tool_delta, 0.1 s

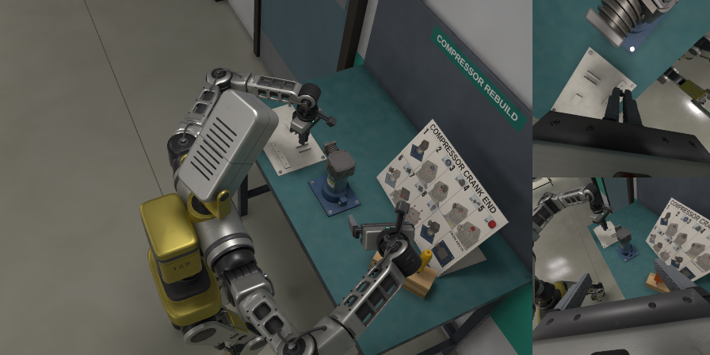R 301 1090 668, -6 59 81, 100 0 7, 110. L 169 1363 1147, 0 100 0, -63 0 -78, 8. Base. Camera 2343, 3 81 59, 100 -3 0

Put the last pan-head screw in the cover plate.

R500500500 L533492468501500483492 B500500500
